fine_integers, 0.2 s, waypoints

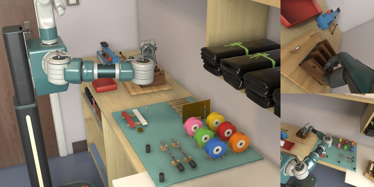R 579 138 94, 33 -3 -94, 3 100 -2, 8, tips 15 35 124, 23 58 125, 7 57 125, -10 43 56, -22 42 51. Base. Camera -56 -1569 833, 28 86 -43, 94 -33 -4
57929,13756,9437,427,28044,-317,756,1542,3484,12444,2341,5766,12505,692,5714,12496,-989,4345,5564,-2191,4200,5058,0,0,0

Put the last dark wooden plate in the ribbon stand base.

57658,13723,9459,437,28099,-244,0,1610,4627,12107,2258,5280,12335,600,5074,12220,-999,4370,5547,-2156,4200,5057,2,2,3
